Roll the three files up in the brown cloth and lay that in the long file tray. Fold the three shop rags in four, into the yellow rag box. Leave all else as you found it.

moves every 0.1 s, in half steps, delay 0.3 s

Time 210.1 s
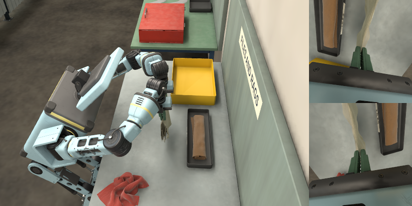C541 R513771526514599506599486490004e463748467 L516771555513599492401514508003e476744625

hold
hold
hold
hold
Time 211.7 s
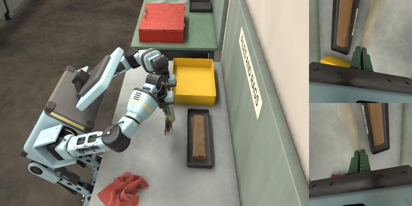C541 R520762526526596505596474490004e462744470 L522762555525596491403525506003e474740622

B501501500
B501503500
B501506500
B502510500
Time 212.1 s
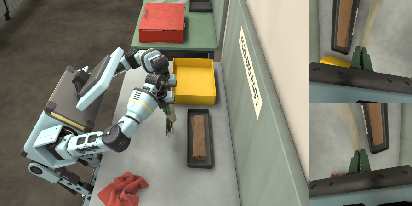C541 R520762526527596505596474490004e462744470 L522762555525596491403525507003e474740622

B503514500
B503517500
B504519500
B504521500
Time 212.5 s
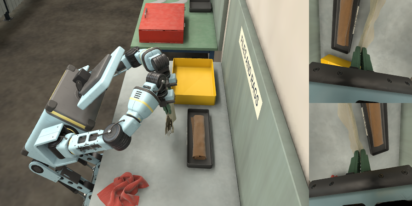C541 R521762530527596505596474490004e463744474 L523762559525596491403525507003e476740626

B505524500
B505527500
B506529500
B506531500
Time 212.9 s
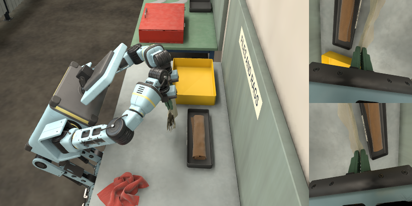C541 R524762539526596505596474490004e466744483 L526762568525596491403525507003e478740635

B507533500
B507535500
B507536500
B507537500
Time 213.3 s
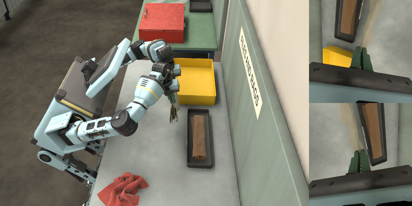C541 R528762552526596505596474490004e470744496 L530762581525596491403525507003e482740649

B508538500
B508538500
B508538500
B507538500
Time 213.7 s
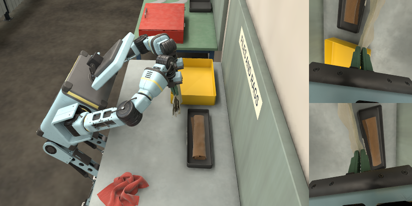C541 R532762569527596505596474490004e475744513 L535762598525596491403525507003e487740665

B507538500
B508538500
B508537500
B507535500
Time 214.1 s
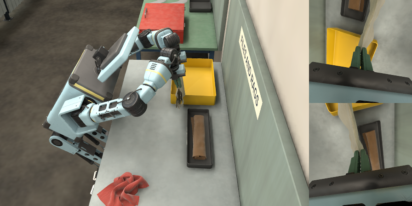C541 R537762585526596505596474490004e480744529 L540762614525596491403525507003e492740681

B507534500
B506533500
B506531500
B506528500
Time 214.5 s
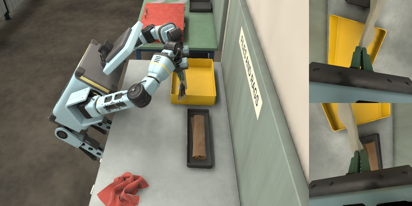C541 R542762601526596505596474490004e485744545 L545762630525596491403525507003e497740697

B505525500
B504523500
B504521500
B504518500
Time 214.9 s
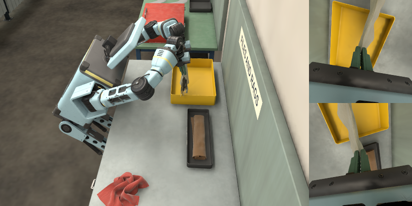C541 R546762613526596504596474490004e488744557 L549762642525596491403525506003e500740709

B503515500
B502512500
B502509500
B501506500
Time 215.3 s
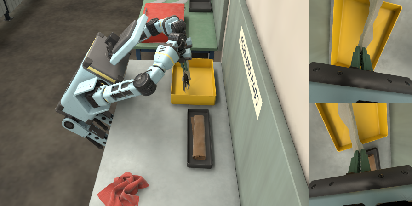C541 R548762621526596504596474490004e491744565 L551762650525596491403525506003e503740717

hold
hold
B501501500
B501502500
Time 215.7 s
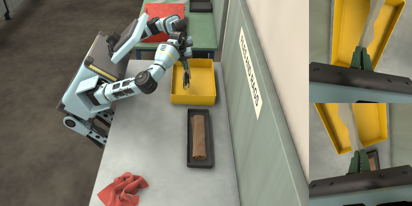C541 R549762624526596504596474490004e491744568 L552762653525596491403525506003e503740720

B501503500
B501504500
B501505500
B501506500
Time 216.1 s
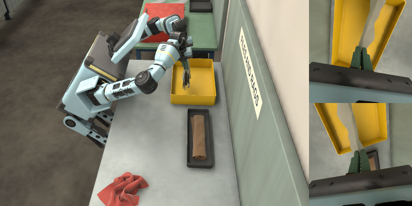C541 R549762625526596505596474490004e492744569 L552762654525596491403525506003e504740721

B501506500
B501507500
B501508500
B502508500
